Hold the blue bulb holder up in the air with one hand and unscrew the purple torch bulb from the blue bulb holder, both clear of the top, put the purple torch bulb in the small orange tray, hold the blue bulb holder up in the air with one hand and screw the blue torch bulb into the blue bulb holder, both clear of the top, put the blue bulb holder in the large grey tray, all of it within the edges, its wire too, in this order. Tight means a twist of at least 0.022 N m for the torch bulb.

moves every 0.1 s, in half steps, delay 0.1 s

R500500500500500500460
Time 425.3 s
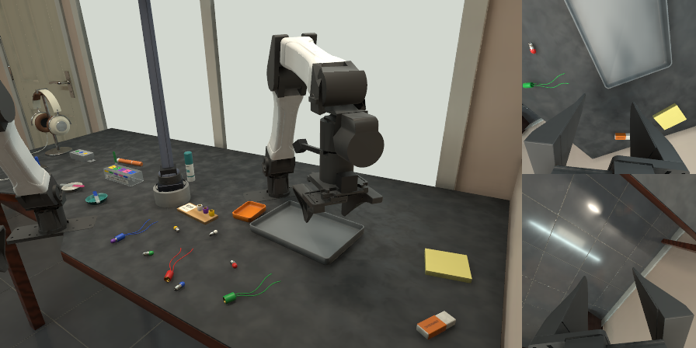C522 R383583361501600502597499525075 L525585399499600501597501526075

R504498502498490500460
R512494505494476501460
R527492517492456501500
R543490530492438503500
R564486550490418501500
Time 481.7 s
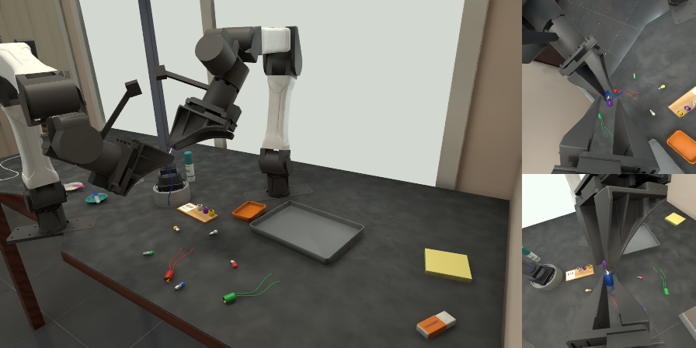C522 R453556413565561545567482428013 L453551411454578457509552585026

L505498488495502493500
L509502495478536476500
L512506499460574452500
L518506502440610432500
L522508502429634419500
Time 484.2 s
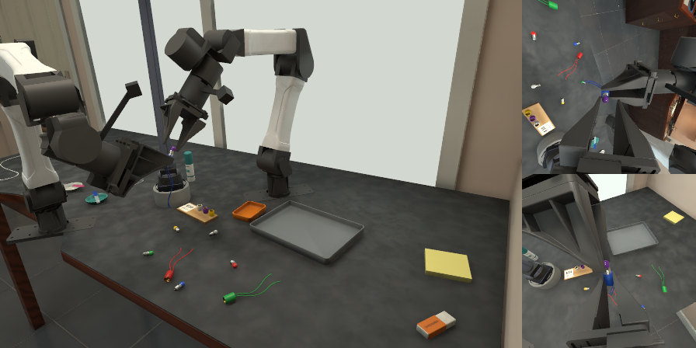C522 R453556412565562544566481427013 L454550410452575455427437472026

hold
hold
hold
hold
hold
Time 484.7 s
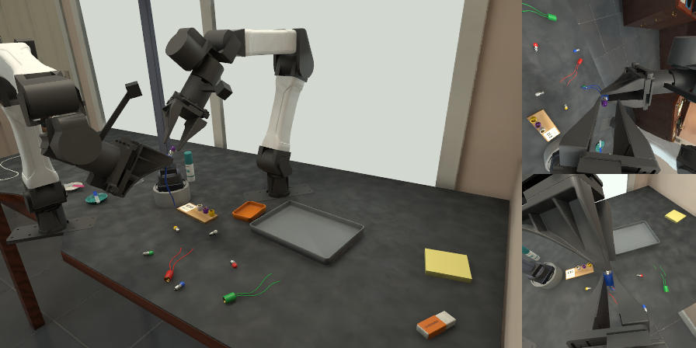C522 R453556412565562544566482427013 L454550409453575454425438476026

hold
hold
hold
hold
L504510496
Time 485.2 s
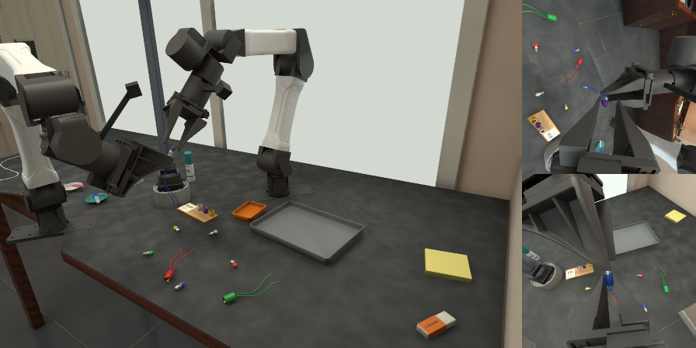C522 R453556412565562544566482427013 L454550409453575454425438476026

L503516492496500498500
L501522494496500496500
L501520494496500496481
hold
hold
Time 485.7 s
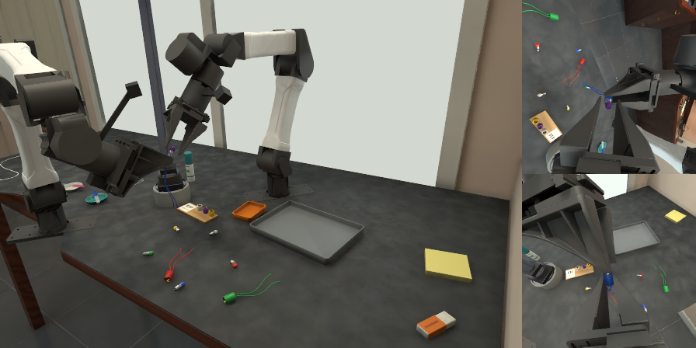C522 R453556412565562544566482427013 L454553409454576455424439476009

L503504494
L503504494500492502500
L506504501518462520497
L511504507543422540500
L511504511565390560500
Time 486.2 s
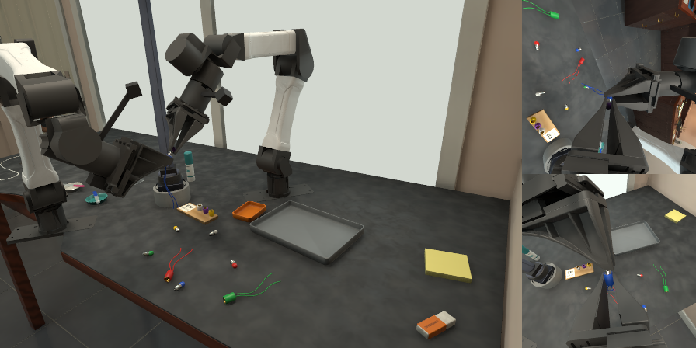C522 R452556412565562544566482427013 L453553409453575454430437467009

L509502515582366574500
L505500516589354582500
L501496516592348589500
L495492516592344591500
L489488511592344595500
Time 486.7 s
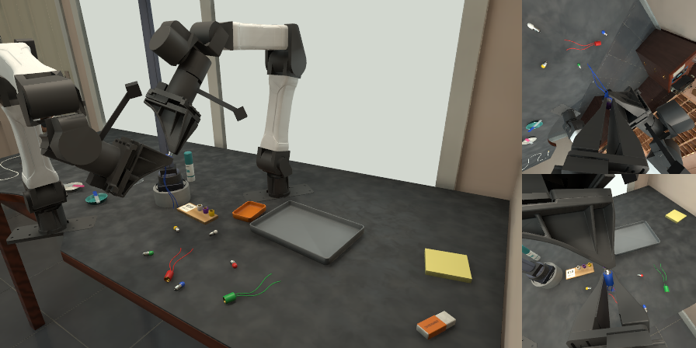C522 R452556413565562544567482428013 L454553410456578456505453412009

L484480503592344597500
L481474492589344599500
L481472488587344598500
L483470486586344596500
L486468483584344596500
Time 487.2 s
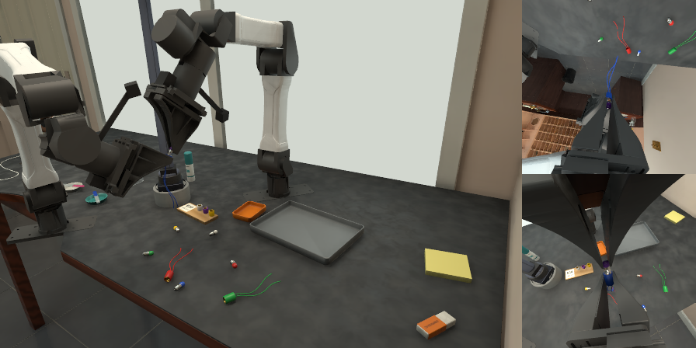C522 R453556412566561544566481428013 L454553411454578458582519446009

L488468479584344594500
L492472473584344594500
L499474472584344592500
L507480472584342592500
L512486477582346586500
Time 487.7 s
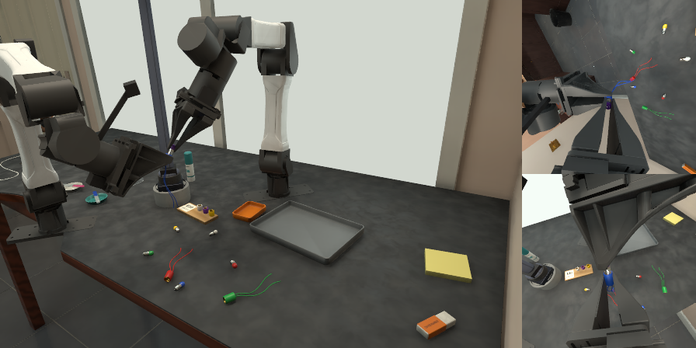C522 R453556412566561544566481427013 L452552411452577459566563541009

L513498493574372567500
L514506505562404548500
L510492505539438532500
L514472497516462520500
L516464497
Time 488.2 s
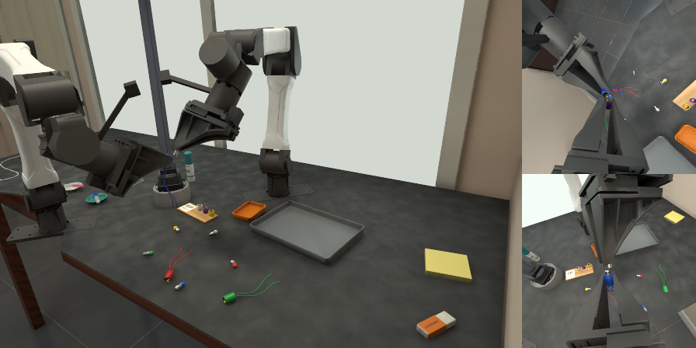C522 R453556412565561544566482427013 L454551412452577459514553583009

L518462500499486506500
L516466501498492504500
hold
hold
hold
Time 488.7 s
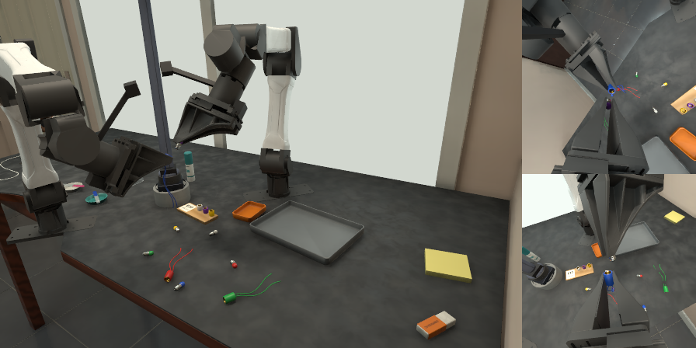C522 R453556412565561544566482427013 L456548411452576457509553584009

R502478498502506498500 L513484507496506498500
R505448490503514492500 L521488512497516492500
R502422478503520486500 L530518519502524482500
R497396464498522478500 L534554527507530472500
R491368449493522469500 L537588540511538465500
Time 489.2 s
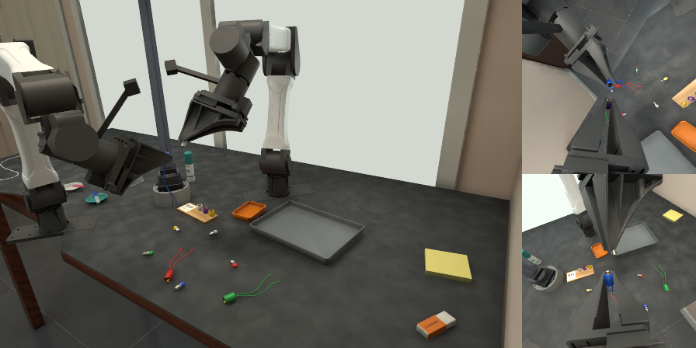C522 R452552411568560541561483423013 L459549412454578458516554582009

R484354436487522465500 L544606550514546459500
R477356440485520466500 L556624563516556455500
R474370451487518471500 L567634574518564453500
R475394470490514477500 L575638583520572454500
R477418484493508483500 L578634594524578456500
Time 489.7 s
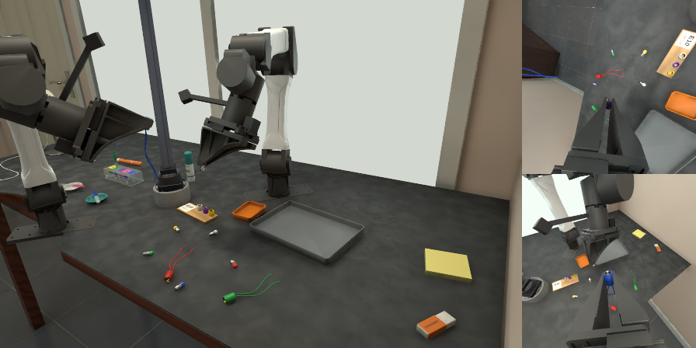C522 R449531398582551525546465419013 L467568420464590476550540577009

R484444495497504488500 L581624604526582460500
L582614610527586466500
L582600614530584475500
L580588614532580481500
R493478507 L571570603531570487500
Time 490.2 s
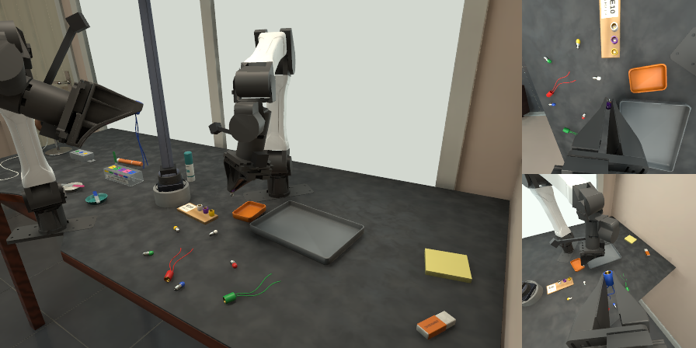C522 R448527397585548523544462419013 L479588438477597505584517551009

L562554590529560493500
L548538569522546496500
L535526551518532498500
L525518534
hold
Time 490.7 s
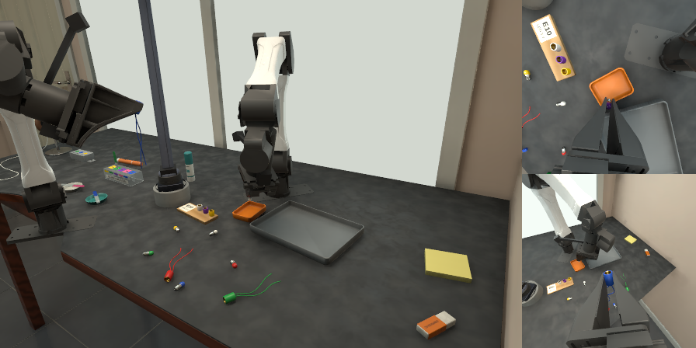C522 R448527397585548523544462419013 L487595449483596522595509530009

hold
hold
hold
hold
hold
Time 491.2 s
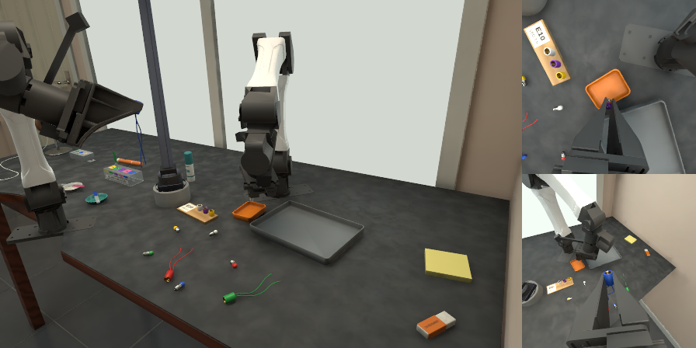C522 R448527397585548523544462419013 L487595450484596523596510528009

hold
hold
hold
L500516496502502498500
L493528487498502500500
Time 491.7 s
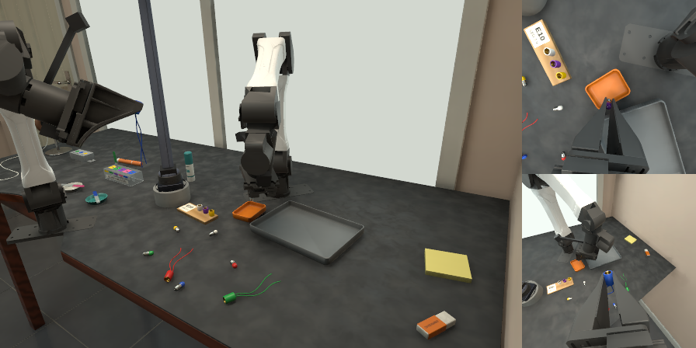C522 R448527397585548523544462419013 L487595450484596523596510528009

L489542493
L488552503500502500500
L489552515502502500500
L490546519504502500500
L493534513
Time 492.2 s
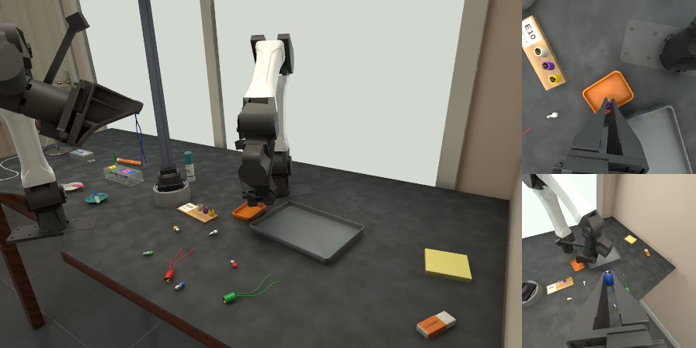C522 R448527397585548523544462419013 L486602451485596525596509526009

L493524507500500500500
L494516503
hold
hold
hold
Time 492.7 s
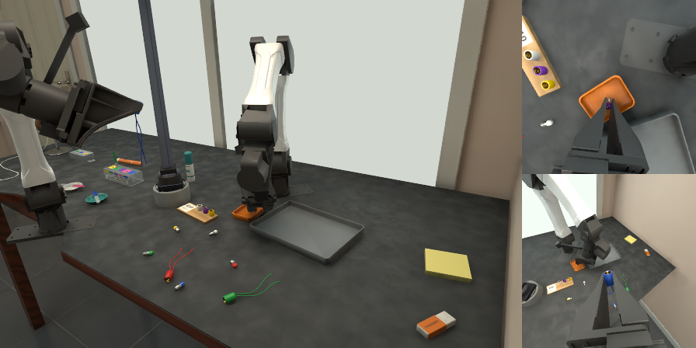C522 R448527397585548523544462419013 L486605452485596525596509526009

L496506504502500500515
hold
hold
hold
hold
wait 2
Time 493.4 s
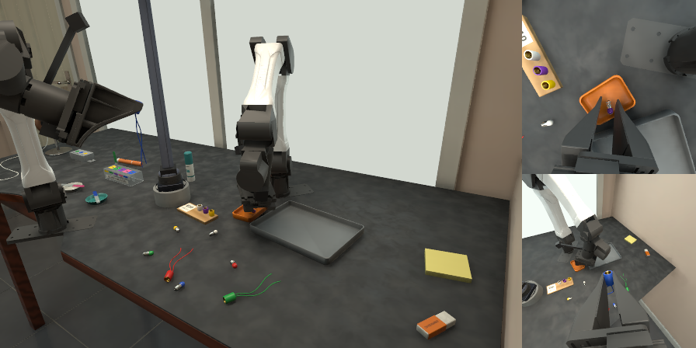C522 R448527397585548523544462419013 L486605452485596525596509525024

hold
hold
hold
hold
L498504504
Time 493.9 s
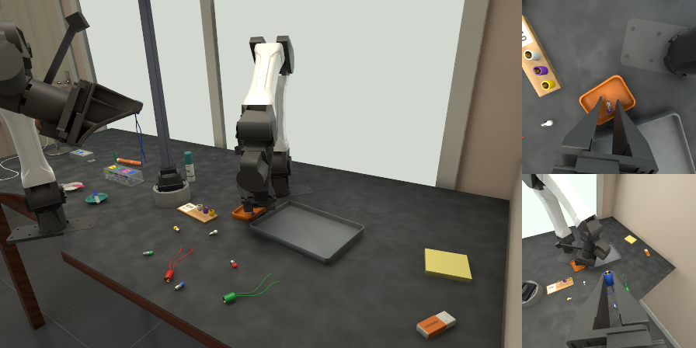C522 R448527397585548523544462419013 L486605452485596525596509525024

L498502504
R493478505 L500486504504504500500
R492478503502502496500 L502466502504510502500
R486478495502504496500 L505450492500516502500
R481478484502508496500 L506440476494522501500
R476478476502510496500 L502440452484528503500
